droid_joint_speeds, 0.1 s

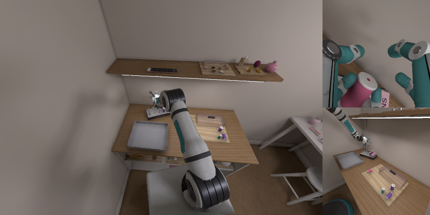R joints -6 66 75 22 -22 92, 896 53 1031, 86 -5 -50, -21 -94 -26, 66, tips 0 -41 146, 39 -13 147, 24 33 147, -24 34 147, -39 -13 147. Torso joints 876. Base. Camera 22 172 1822, 67 -13 -73, -19 -98 0

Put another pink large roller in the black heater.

[-0.15, 0.51, -0.76, 0.43, 0.08, -0.36, 0.60, 0.000, 0.000, 0.000, 0.000, 0.000, 0.000, 0.000, 0.000, 0.000, -0.008, -0.009, -0.009, 0.000, 0.000, 0.000, 0.000, 0.000, 0.000, 0.00]
